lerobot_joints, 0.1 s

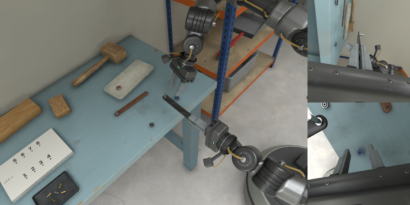R joints -9 103 9 124 -67 -8 -43, 428 -532 61, 40 -7 -91, -17 -99 1, 40. L joints 55 -13 -70 72 -15 -2 -41, 491 -356 94, 13 -99 -1, 0 0 100, 4. Torso joints 600. Camera 813 -11 751, -31 -57 -76, -81 58 -11
{"right_j1.pos": -9.2, "right_j2.pos": 102.6, "right_j3.pos": 9.4, "right_j4.pos": 124.2, "right_j5.pos": -66.8, "right_j6.pos": -7.6, "right_j7.pos": -43.1, "right_grip.pos": 37, "left_j1.pos": 54.8, "left_j2.pos": -13.4, "left_j3.pos": -70.1, "left_j4.pos": 71.9, "left_j5.pos": -14.7, "left_j6.pos": -2.1, "left_j7.pos": -41.1, "left_grip.pos": 3, "t1.pos": 600.4}

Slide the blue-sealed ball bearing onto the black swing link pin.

{"right_j1.pos": -8.6, "right_j2.pos": 102.6, "right_j3.pos": 9.2, "right_j4.pos": 125.3, "right_j5.pos": -67.3, "right_j6.pos": -7.4, "right_j7.pos": -42.0, "right_grip.pos": 37, "left_j1.pos": 54.7, "left_j2.pos": -13.4, "left_j3.pos": -70.1, "left_j4.pos": 71.9, "left_j5.pos": -14.5, "left_j6.pos": -2.0, "left_j7.pos": -41.1, "left_grip.pos": 0, "t1.pos": 600.4}
